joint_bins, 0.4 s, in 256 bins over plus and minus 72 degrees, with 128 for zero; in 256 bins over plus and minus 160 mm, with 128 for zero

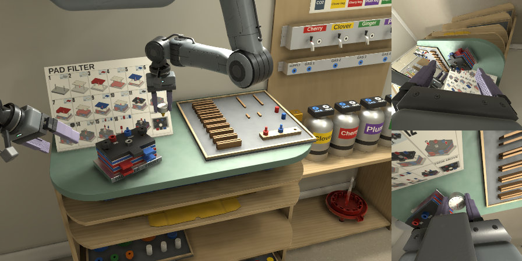R joints -23 15 -31 117 -29 -90 60, 206 -91 145, 0 0 -100, 6 -100 0, 39. L joints -51 63 -90 117 57 11 30, -139 175 244, 41 -54 -73, 35 83 -43, 94. Torso joints 737. Base. Camera -954 -77 735, 85 -9 -51, -12 -99 -1

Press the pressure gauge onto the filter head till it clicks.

142 139 86 129 134 124 178 78 128 128 128 128 128 128 128 255 128 128 128 128
